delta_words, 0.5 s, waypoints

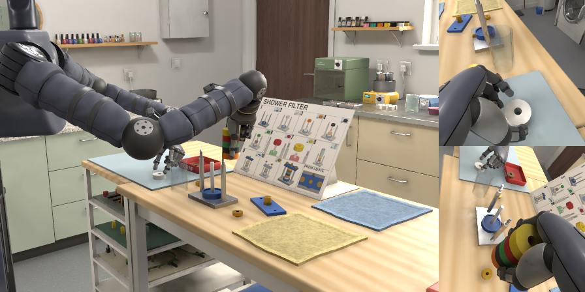R 27 328 1335, -14 99 -1, -9 0 100, 35, tips 16 21 124, 24 71 125, 7 71 125, -10 43 56, -22 42 51. L -214 477 1700, -42 85 -33, -62 0 79, 32, tips 15 -14 124, 15 -79 125, 6 -43 74, -10 -40 66, -22 -39 60. Base. Camera 1370, 0 23 97, 100 2 0

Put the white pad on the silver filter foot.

R up 1 close 15t505541484i497477493m499479491r500500500l501499501 L left 1 down 18 near 3 tipaway 0 close 7t500495500i500505500m500500500r500500500l501500500 B500500500
